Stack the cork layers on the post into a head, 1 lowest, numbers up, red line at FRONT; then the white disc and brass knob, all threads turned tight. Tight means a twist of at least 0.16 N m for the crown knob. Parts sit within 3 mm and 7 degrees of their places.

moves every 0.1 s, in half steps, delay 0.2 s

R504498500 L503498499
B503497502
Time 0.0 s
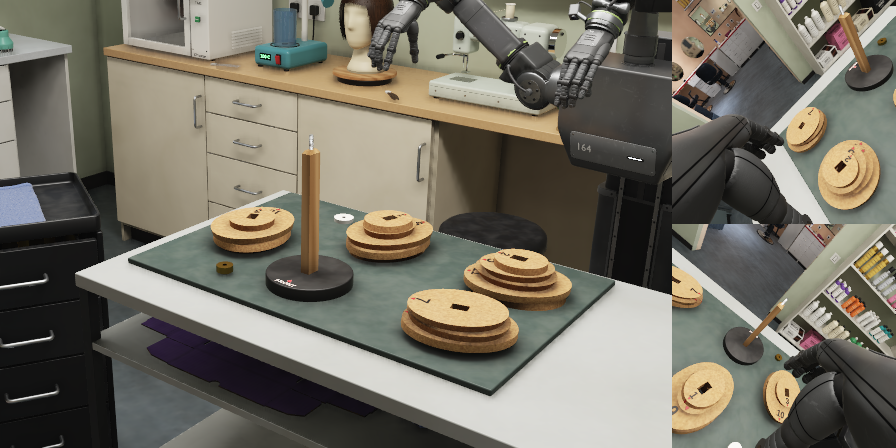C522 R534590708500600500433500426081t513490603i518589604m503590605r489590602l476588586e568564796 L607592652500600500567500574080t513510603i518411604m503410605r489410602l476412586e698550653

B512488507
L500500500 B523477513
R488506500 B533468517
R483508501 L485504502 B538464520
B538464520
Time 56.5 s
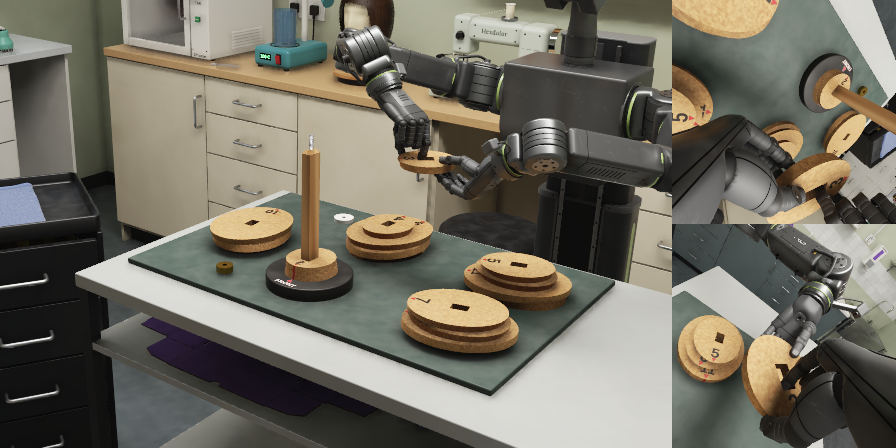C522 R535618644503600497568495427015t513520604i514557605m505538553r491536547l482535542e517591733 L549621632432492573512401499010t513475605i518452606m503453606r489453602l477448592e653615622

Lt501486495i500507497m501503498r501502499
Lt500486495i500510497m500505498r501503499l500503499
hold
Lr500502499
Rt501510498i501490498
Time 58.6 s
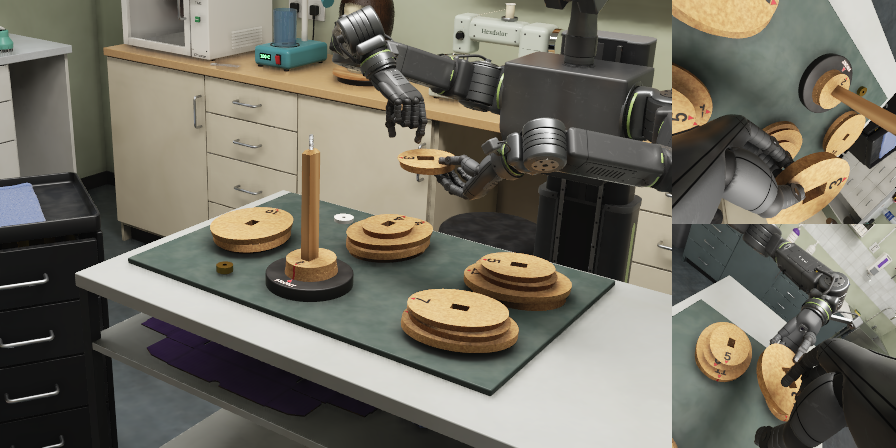C522 R531612656502600498573497432029t513510604i512568605m505536562r491534555l482533550e514589743 L548620632431491572512401500008t514473604i518452606m503453605r489455602l476457591e653615623

R464622584505478503500e476556565 L411440522498444499500
R469632575505478503500e480558554 L386426528498430499500
R475620562505480503500e486550541 L369422532498420499500
R483598550504484505500 L362424536500418500500
R490566534 L367442535500422500500
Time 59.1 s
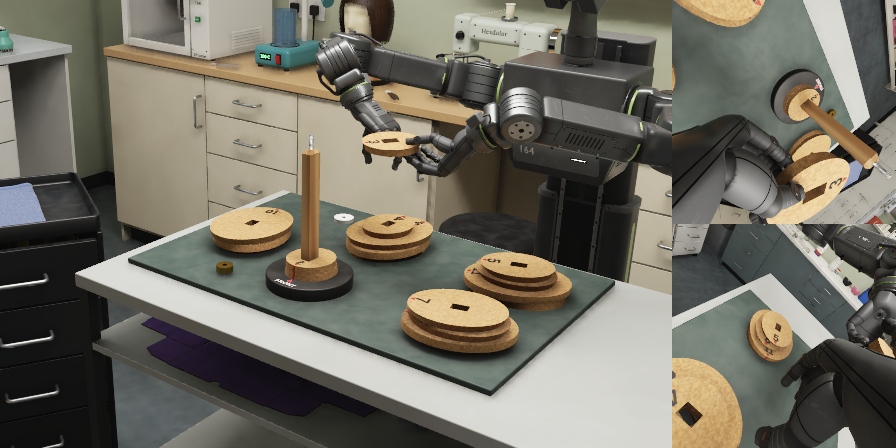C522 R524635672499600500582501443029t513510604i512568605m505536562r491534555l482533550e509598757 L528610635409494542509401505008t514473604i518452606m503453605r489455602l476457591e644602626

R494538520501494503500 L378460532500428500500
R499518509 L404478525499442502500
L430490518499456502500
L460496511
hold
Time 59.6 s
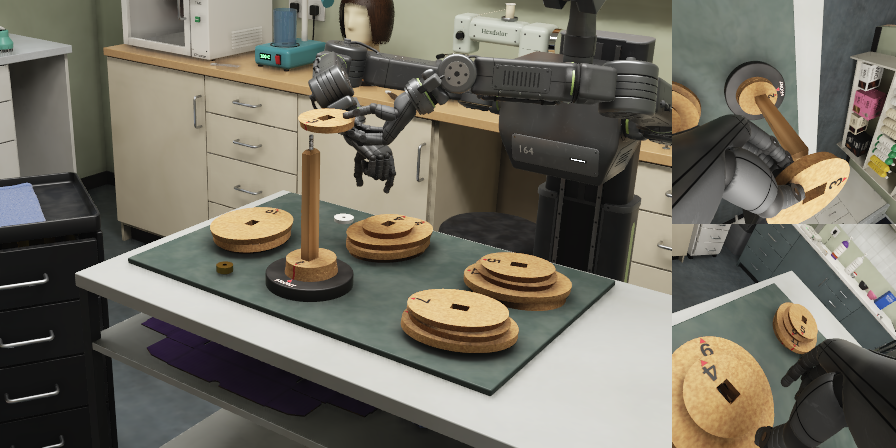C522 R521644677498600501585503447029t513510604i512568605m505536562r491534555l482533550e509602760 L504603639400494496505400508008t514473604i518452606m503453605r489455602l476457591e624585642

hold
L502500501500496500500
hold
hold
hold
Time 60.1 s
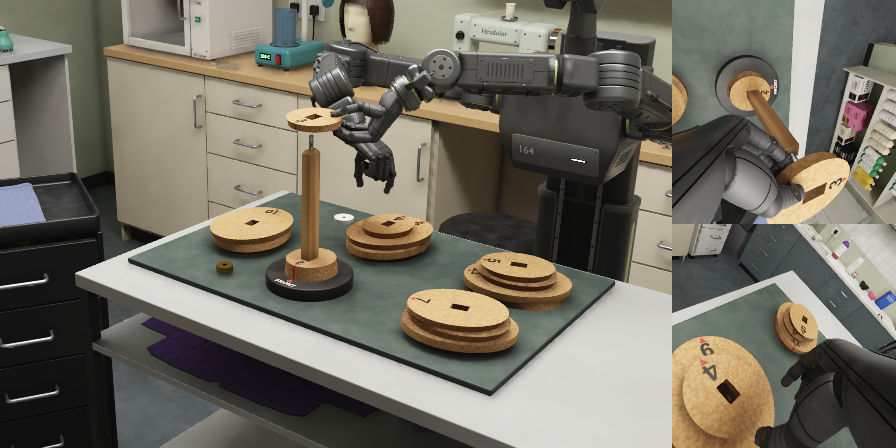C522 R522644677497600501585503447029t513510604i512568605m505536562r491534555l482533550e509602760 L502603639400494492505400508008t514473604i518452606m503453605r489455602l476457591e621584645

L504498500
hold
R506498499 L506498499
L507498500t499486496i499510496m500503499
hold
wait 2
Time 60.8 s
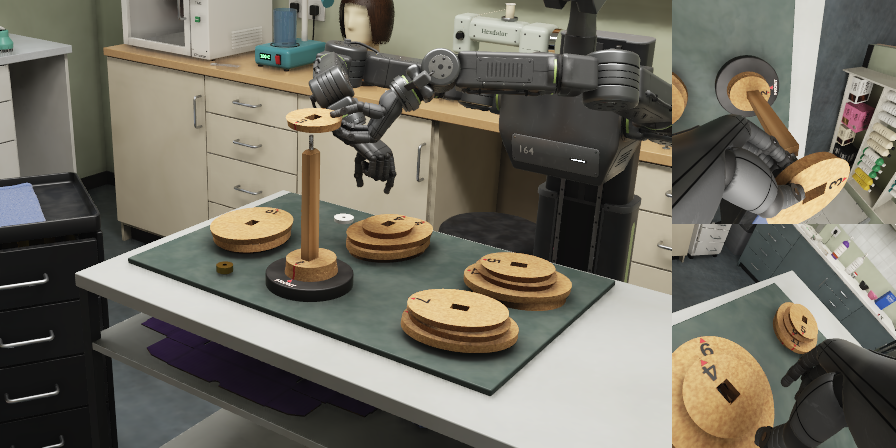C522 R522644677497600501585503447029t513510604i512568605m505536562r491534555l482533550e509602760 L502603639400494492505400508008t513474605i518452606m503453605r489455602l476457591e621584645

hold
Ri500501500m500500501
Rt500495501i501506501m500501510r500500503l501500501
Rt500488501i503512501m499508527r500501522l501498512
Rt500482499i505518499m498532539r498522543l499508532
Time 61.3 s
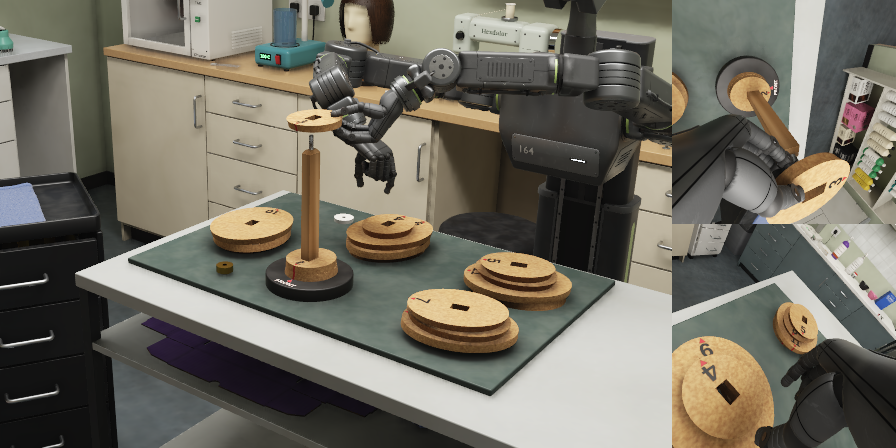C522 R522644677497600501585503447031t513509605i512570606m505536565r491534556l482533550e509602760 L502603639400494492505400508008t513474605i518452605m503453605r489455602l476457591e621584645

Rt500484498i504513499m498550533r497549543l495534540 L504498500
Ri503509498m499545517r497551526l492553526
Rm500523503r500538506l495548506
Rm500510499r501515498l498524496
Rr501507499l501510495
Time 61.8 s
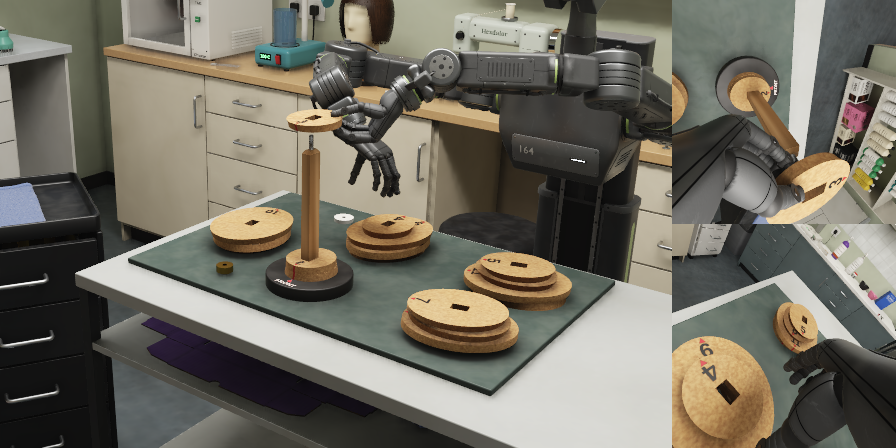C522 R522644677497600501585503447081t512490603i518587605m503586606r488583604l476578591e509602760 L502603639400494492505400508008t513474605i518452605m503453605r489455602l476457591e621584645

R504500500t500505501i500494500m500496499r500495499l501489504 L504500500
R507502500t500510501i500489501m500489500r500489500l501490504 L503506499
R513508501t500514501i500488500m500488500l500489503 L502516501497500501500
R518514502t500513500i500489500m500487500r500489500l500497500 L502528501
R524522503t500501500i500501500m500499500r500494500l499503499 L501538503494498501500e493506503
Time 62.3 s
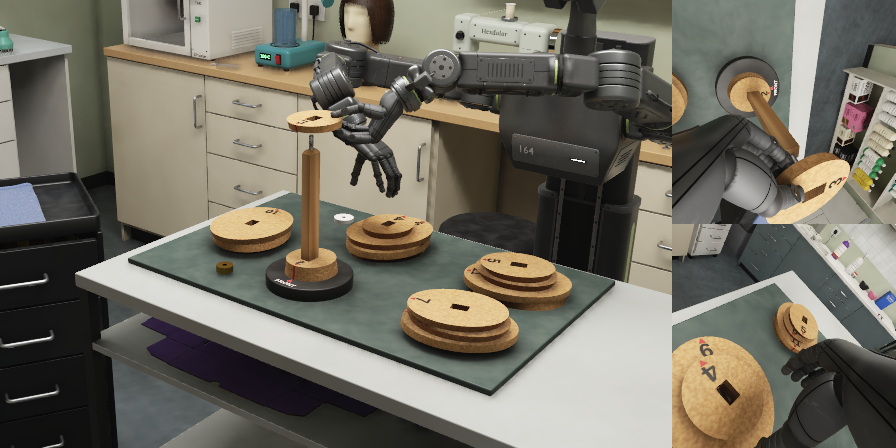C522 R523644677497600501585503447063t513501605i518576605m503578605r489578602l477571593e509602760 L502605639400494492505401509008t513474605i518452605m503453605r489455602l476457591e621584645

R529526502t500506500i500496500m500497500r500494500l499502499 L502544501494498501500e493506503
R534530502t500504500i500497500m500497500r500498500l499502499 L501544503
R536532503t500506500i500497500m500497500r500498500l500501499 L502536501497498501500
R536532503t500510500i500496500m500496500l500502499 L502526501
R536534503t500501500i500499500m500499500
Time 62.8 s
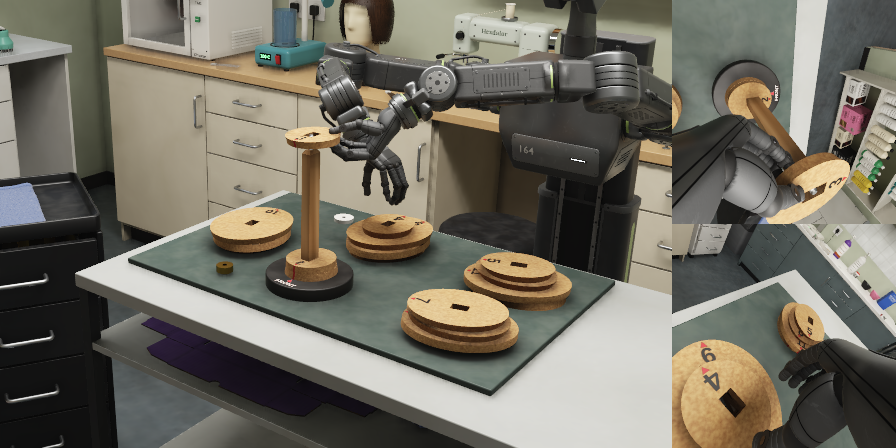C522 R528650677497600501585503447051t513508605i518571606m503572605r489572602l477569593e508604760 L502612639401493491506401512008t513474605i518452605m503453605r489455602l476457591e620585645

R537534504t500505500i500496500m500498500 L504506500498500499500
R536534503t500496500i500501500
R534534502
R529536502i500501500e500504493
R522538502e500506493
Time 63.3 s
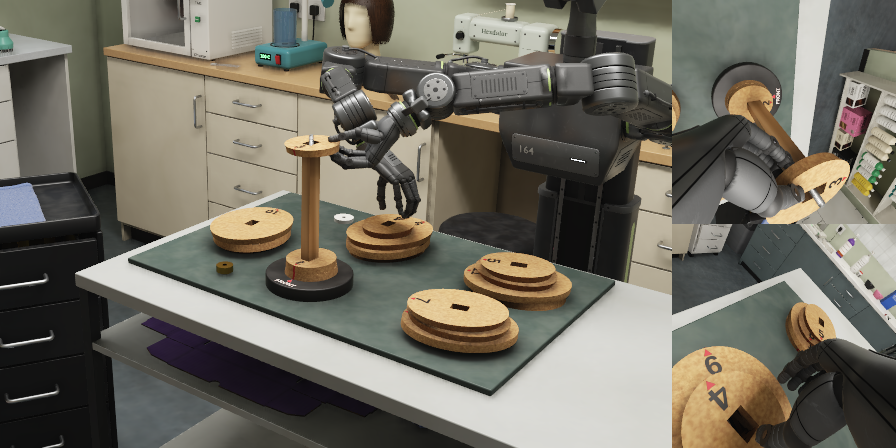C522 R535657678497600501585503447048t513510605i518570606m503570605r489571602l478569593e508606760 L502614639401494491505401513008t513474605i518452605m503453605r489455602l476457591e620585646

R515538502
R509534501
R504528500
R503518499
hold
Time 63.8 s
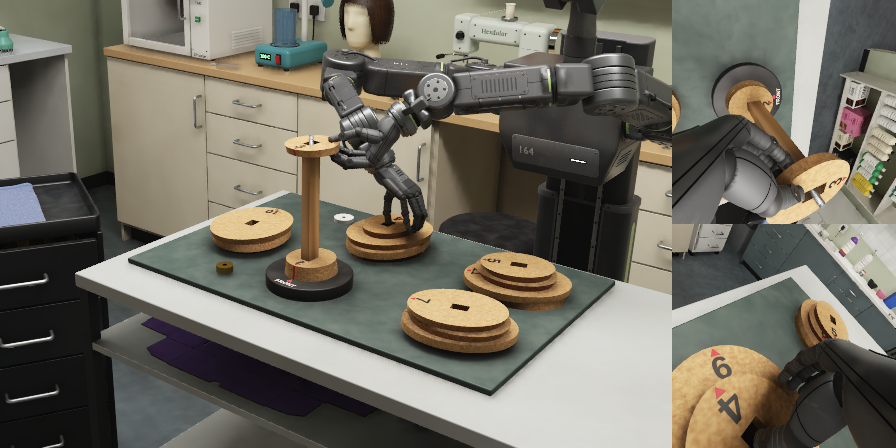C522 R537665678498600501585503447049t513509605i518570606m503570605r489571602l478569593e508608760 L501614639401494491505401513008t513474605i518452605m503453605r489455602l476457591e620586646

R503504502 Lt501485495i499509496
hold
Rm500501500
hold
hold
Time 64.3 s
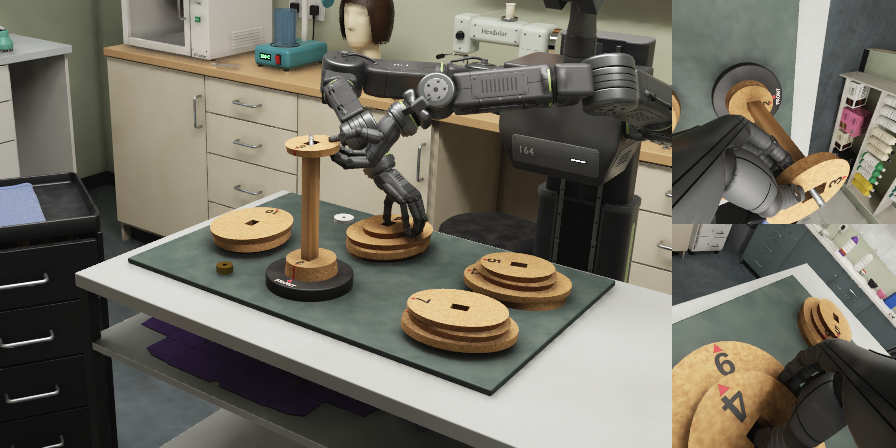C522 R537665678498600501585502447049t513509605i517570606m503570605r489571602l478569593e508608760 L502614639401494491505401513008t513473605i518452605m503453605r489455602l476457591e620586646

Rt500504500i500496500m500495500r500495500l499502499 Lt500493498i499505498m500502499r500501500
Rl499502499 L502498501t500501500i500501500m500501500r500501500
Rt500504500i500496500r500495500l499502499 L502496501i500499500m500499500r500499500l500499500
Rt500504500i500495500m500495500r500495500l499502498 Lt500501500i500498500m500498500r500498500l500498500
Rt500504500m500495500r500495500 Lt500501500i500497500m500497500r500497500l500497500
Rt500504500i500495500m500495500r500495500l499503499 Lt500502500i500497500m500497500r500496500l500496500
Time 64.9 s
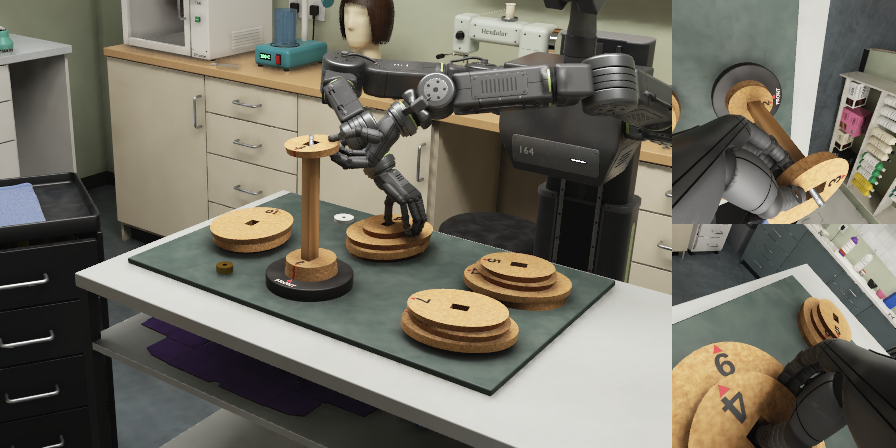C522 R537665678498600501585502447041t513513605i517568606m503565605r489565602l477569593e508608760 L501614639401494491505401513012t513476605i518451605m503452605r489454602l476456591e619586646

Rt500505500i500495500m500495500r500495500l500506499 Lt500508500i500492500m500490500r500487500l500487500
Rt500500499i500495500m500500499r500494500 Lt500512500i500487500m500487500r500483500l500482501
Ri500494500r500494500 Lt500513500i500485500m500486500l499483501
Ri500494500m500501500r500494500 Lt500508500m500489500r500490500l500487500
Ri500494499r500500499 Lr500494500l501492499
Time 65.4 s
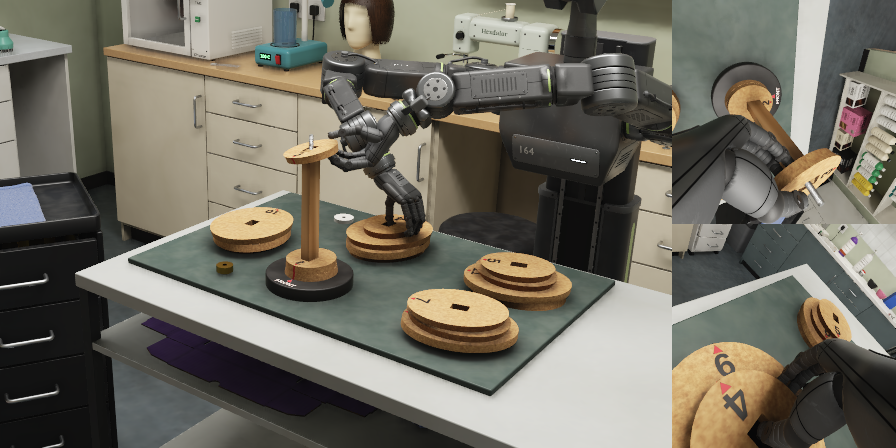C522 R537665678498600501585502447037t513514604i517564606m503562605r489558603l477575592e508608760 L501614639401494491505401513035t513486605i518437606m503439606r489438602l476438592e619586646

Rt499500500i500493499 Ll501495499
Ri500493500 Ll501497500
Rt500505500i500498500m500499500r501500500l500499500
Rt501511499i500497499m500497499
Rt502517498i500494498m500496499r500499500
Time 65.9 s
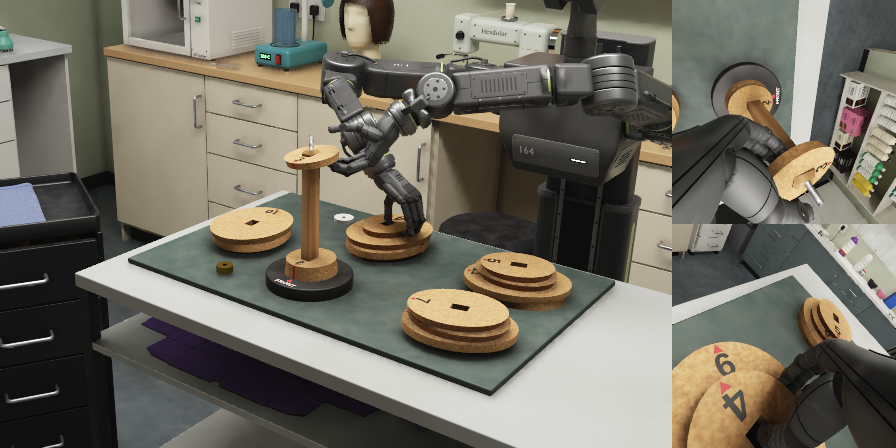C522 R537665678498600501585502447036t512512604i517559606m503562605r490557602l477575592e508608760 L501614639401494491505401513045t513490605i518432605m503432606r489432602l477430592e619586646

Ri500493498l500499500 L504500500
R503500499i500491498m500496499r500498499 L503502499
Ri500490498l500499500 L502508501
Rl500499500 L500514500
L500528500
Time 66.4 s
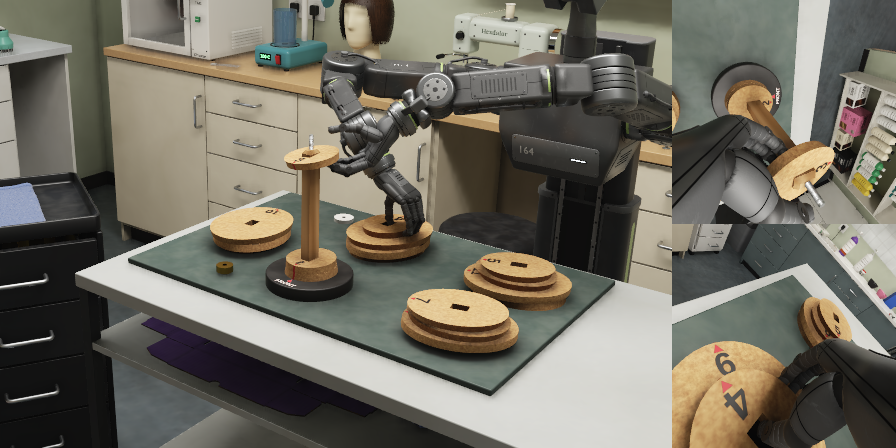C522 R537665678498600501585503447032t513515604i518560605m503560605r490557602l477573592e508608760 L501614639401494491505401513045t513490605i518432605m503432606r489432602l477430592e619586646

L502548501e493536489
L503572502
Rt500512498i500492499m500498500r500499500l500499500 L504594500
Rt500510498 L506610501
Rt500512498 L506618501
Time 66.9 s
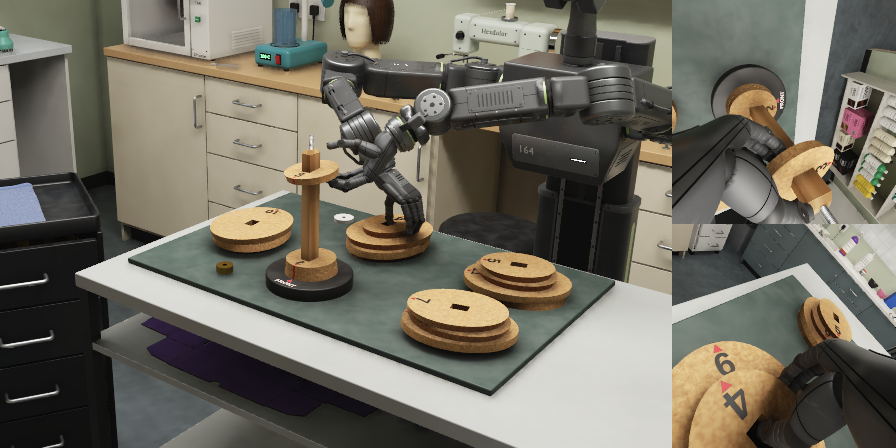C522 R537665678497600501585503447032t513515605i518560605m503560605r490557602l477572592e508608759 L501627639401494491505401513045t513490605i518432605m503432606r489432602l477430592e618592644

R502496501t500514497i499491498m500497499l500499500 L508616503501500498500
R502490501r500498500 L510608504503500492500e490574494
R502480501 L511592502503500480500e489572498
R504470500t501510498i500493498m501498499r500499500l500499500 L513572501504500467500e485562505
R504468500r500498500 L518550504507500459500e486542510
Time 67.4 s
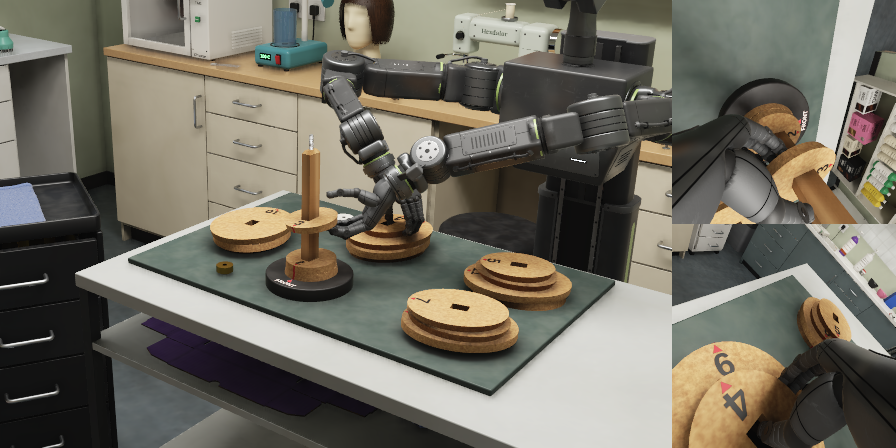C522 R536664678497600501585503447032t513515604i517560606m503560605r490557602l477570592e508608760 L502649639400500491499401512045t513490605i518432605m503432606r489432602l477430592e616605642

R504472500 L526530507508500453500e487526513
R502480501 L540516511508500458500e497522501
R502486501 L555502513508498468500e518512483
L576484514505492484500e543492461
L595462517501484498500e566470447
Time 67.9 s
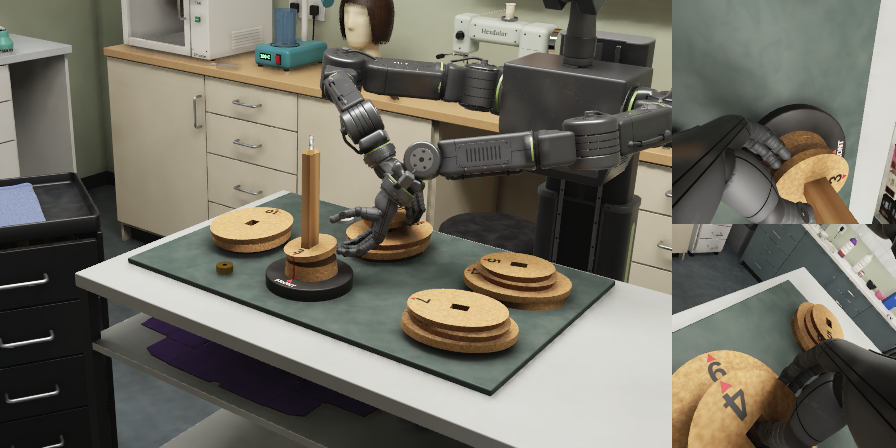C522 R536659678497600501585503447033t513515604i518560605m504560605r490557602l477569592e508606760 L507655640404526491474404507045t513490605i518432605m503432606r489432602l477430592e616611642

R504498500 L614440522497476512500e582456440
L628420526495468523500
L635408530494464529500
L636400531493460531500e586436464
L635398530493460531500e578428478
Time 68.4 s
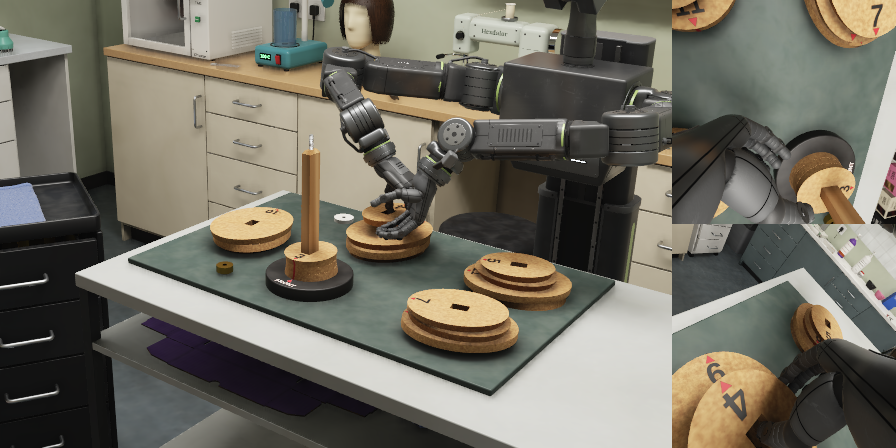C522 R537659678498600501585503447033t513515604i518560605m504560605r490557602l477569592e508606760 L531642645406517472481402505045t513490605i518432605m503432606r489432602l477430592e632603631

L633398529490460531500e568398497
R503496499500502500500 L621408526490464527500e558382517
R502494497500504500500 L599424522491470522500e545380530
R503486492500514500500 L573446515494478517500e533400535
R501474484500528500500i500494499m500499500r500498499l500499500 L546466510e521428530
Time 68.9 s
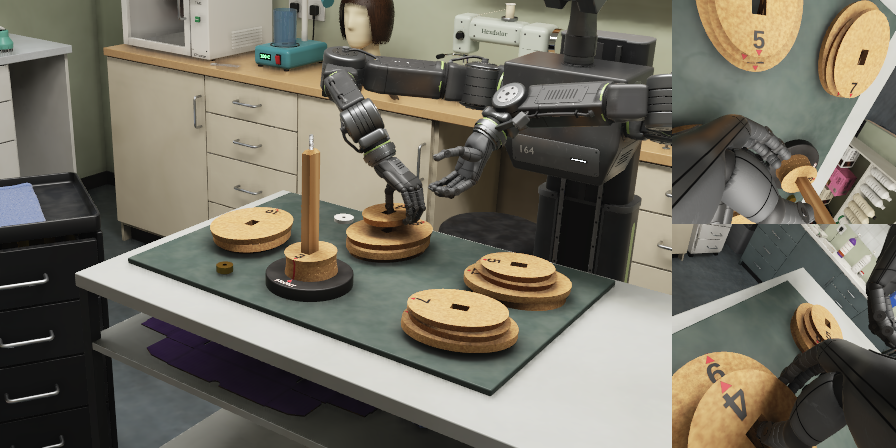C522 R537659678498600501585503447033t513515604i518560605m504560605r490557602l477569592e508606760 L553625649413500451496400508045t513490605i518432605m503432606r489432602l477430592e645584631

R499460476500546500500 L526482504499492506500e511456521
R500444467500562500500
R499434460500574500500
R500428455500580500500
R501426453499584502500t500513498i499492499m500498500l500499500
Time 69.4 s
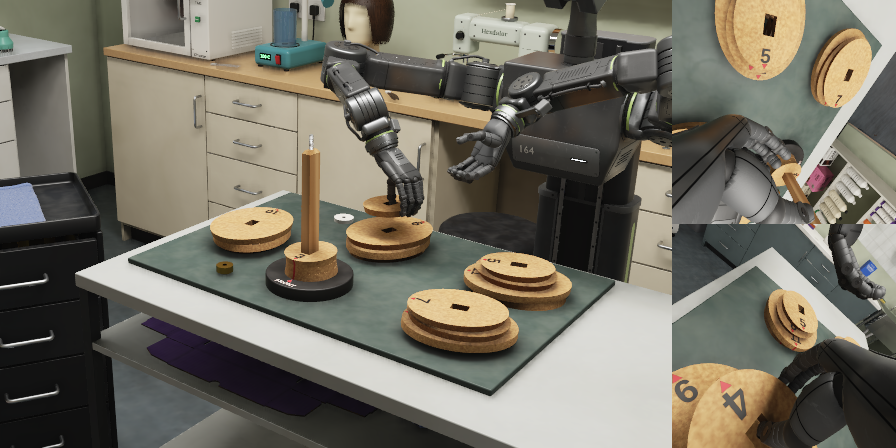C522 R536651672498600502564503423033t514515604i518560605m504560605r490556602l477569592e509601761 L559621650416495446500400510045t513490605i518432605m503432606r489432602l477430592e648574635

R499424452499586502500t500514498e517434477
R499422452497586501500t500515497i499491498m500497499e521428471
R499422452498586499500l500499500e526426462
R499422452498588499500e530426455
R499422452498588499500i500491498e536426447
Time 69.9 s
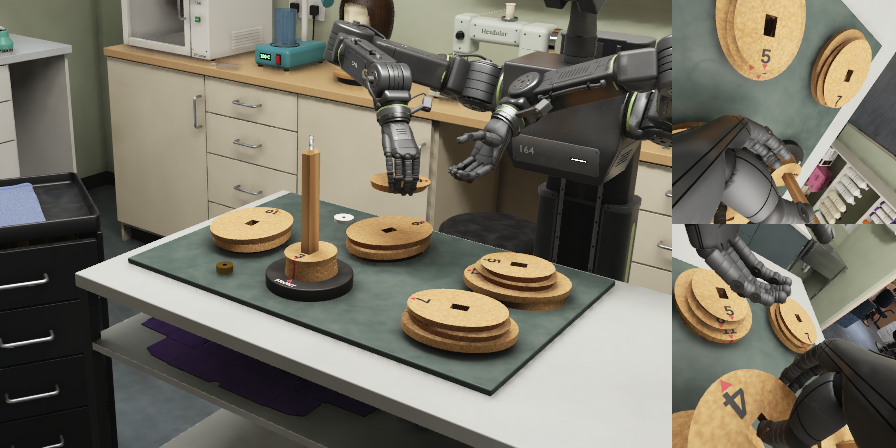C522 R535635662500600503505503400032t514515604i517560605m504560605r489557602l477567592e512588756 L559621650416495446500400510045t513490605i518432605m503432606r489432602l477430592e648574635

R499422452497588501500e543426439
R499422452499586502500e551426433
R499426452499586502500e557432427
R499430452499586502500e571426424
R500444451499588502500e584426418
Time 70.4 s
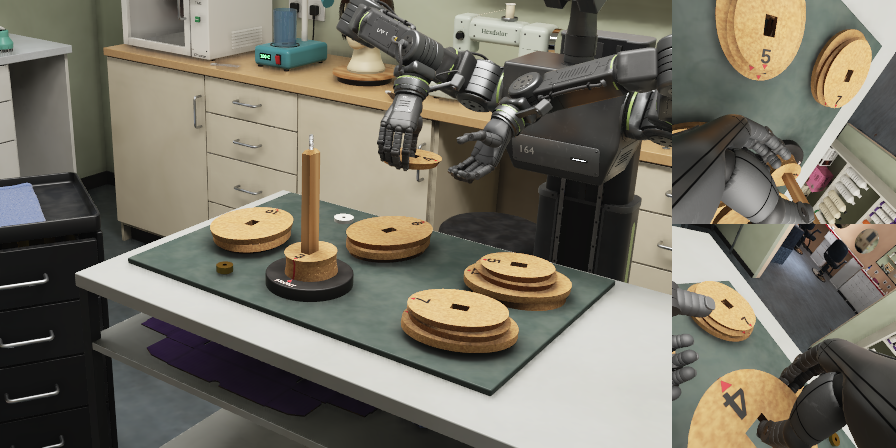C522 R535621653502600503453503412032t514515604i517560605m504560605r489557602l477567592e521574745 L559621650416495446500400510045t513490605i518432605m503432606r489432602l477430592e648574635

R499462445499588502500e598430411
R499486445499584502500e601448403
R498506442499578502500e599470399
R499518450499568502500e579494408
R498520458499552502500e558510423
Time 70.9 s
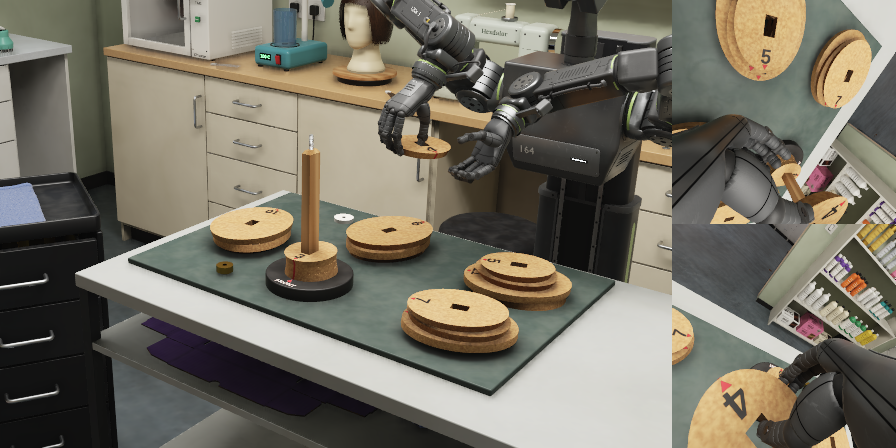C522 R534616641503600502409504458032t514515604i517560605m504560605r489557602l477567592e539561727 L559621650416495446500400510045t513490605i518432605m503432606r489432602l477430592e647574635

R498516473499536502500
hold
Rt499512498i500492499m499498500l500499500
Rt499510498i500493499m499499500
hold
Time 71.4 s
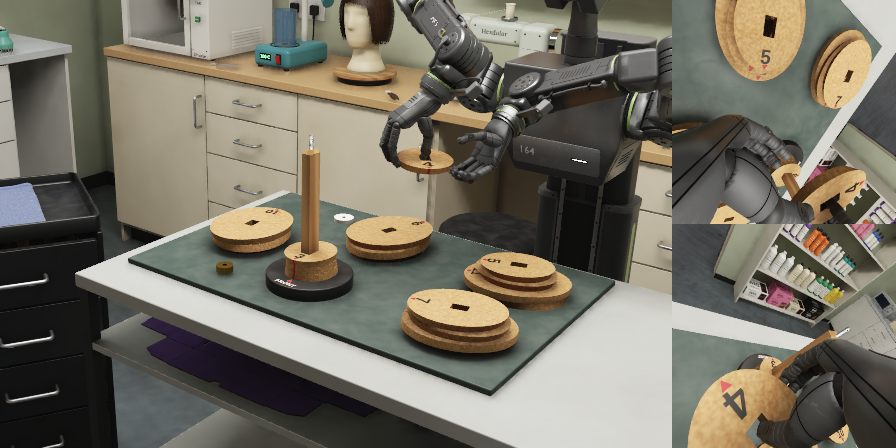C522 R534618636503600501403503477032t513515604i517560606m503560605r489557602l477567592e547562717 L559621650416495446500400509045t513490605i518432605m503432606r489432602l477430592e648574635

R502500501l500499500
hold
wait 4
R500498504 L500498504
hold
hold
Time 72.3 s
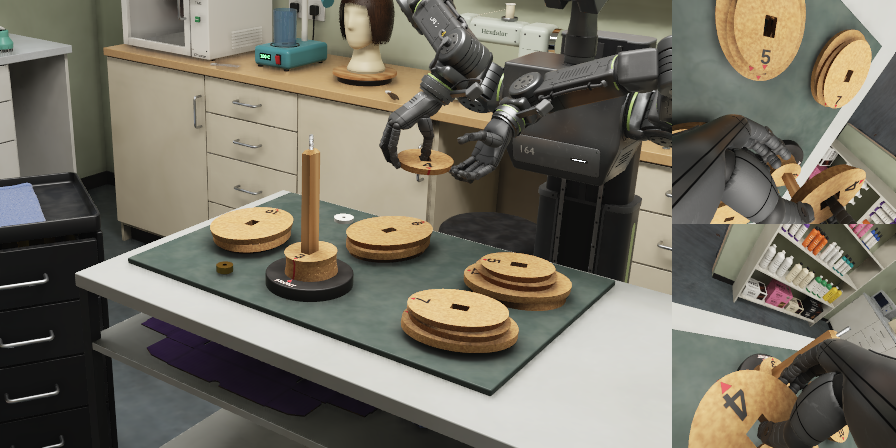C522 R534618636503600501403503477033t513515604i517560606m503560605r489557602l477566592e547563717 L559621650416495446500400510045t513490605i518432605m503432606r489432602l477430592e648574635

hold
R501500503
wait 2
L492500497t499495500i500505500m500506500r500505500l500504500e496498502
L484500492501500503500e493492507
L470498484502500504500i500505500r500505500l500504500e488488511
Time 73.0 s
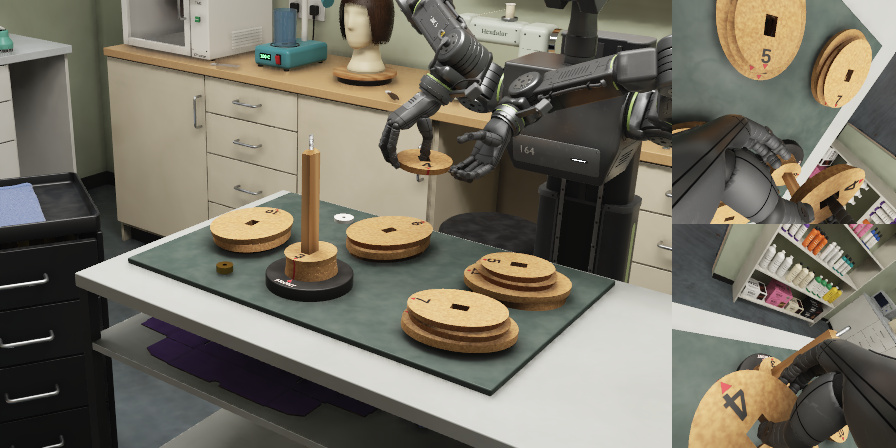C522 R533619636503600501403503477033t513515604i517560606m503560605r489557602l477566592e546563717 L558621650416495446500400509044t513490605i518433605m503433606r489433602l477430592e647574635

L460496477503500507500t500495500i500505500m500506500r500505500l500504500e485494509
L458496476t500495500i500505500m500506500r500506500l500504500
L464496478t500495500i500505500m500506500r500506500l500504500
L476498485t500494500i500505500m500506500r500506500l500504500
L488498493t500494500i500505500m500506500r500506500l500505500
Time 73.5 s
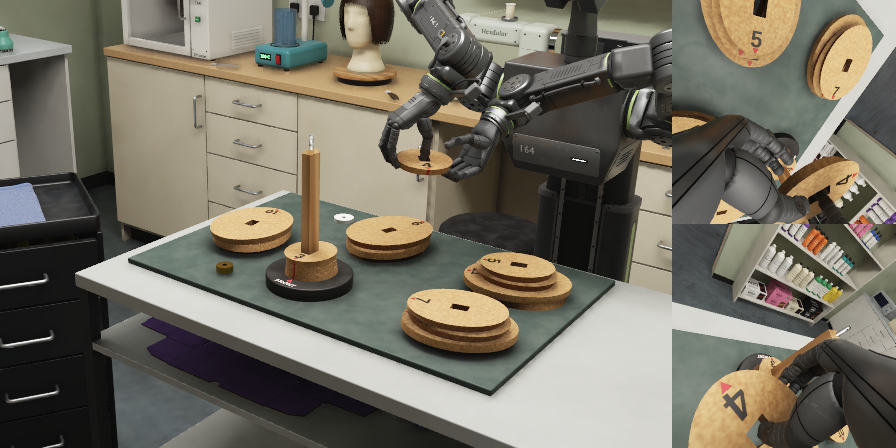C522 R533619636503600501403503477033t513515604i517560606m503560605r489557602l477566592e546562717 L551620645416493446503400508026t512481605i518442605m503444606r489442602l477438592e645573637

Lt500494500i500505500m500506500r500506500l500505500
Lt500494500i500506500m500506500r500506500l500505500
Lt500494500i500506500m500506500r500506500l500505500
Lt500494500i500506500m500506500r500506500l500505500
Lt500498499i500506499m501501499r501506500l500506500
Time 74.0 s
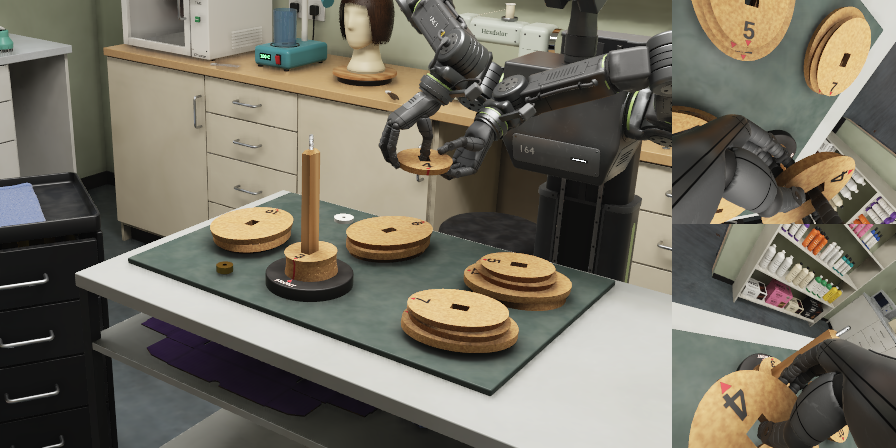C522 R533618636503600501403503477033t513515604i517560606m503560605r489557602l477566592e546562717 L550620644416493446503400508011t513474605i518449606m503451606r489450603l477444592e644574636

Lt500493498i499503499m501503498r501505500l500509500
Lt501487496i499504498m501503498l500508500
Lt502482494i499506497m500505498r500503499
L501498503i500507497
Li500508497r500504498l500501500
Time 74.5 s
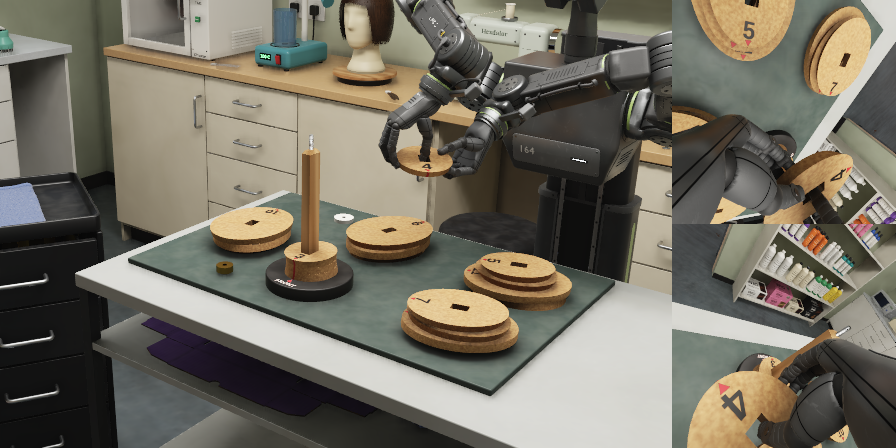C522 R533618636503600501403503477033t513515604i517560606m503560605r489556602l477566592e546562717 L550620644416493446503400508009t513473605i517450605m504452606r490455603l477455592e644574636

Lt500484494i500509497
hold
Rt500508499i500495499r501499500l500499500
R501496503t500503500i500498500m500499500r500499500l500499500
Rt500499500i500501500m500501500r500501500l500501500
Rt500499500i500501500m500502500l500502500
Rt500498500i500502500m500503500r500503500l500503500
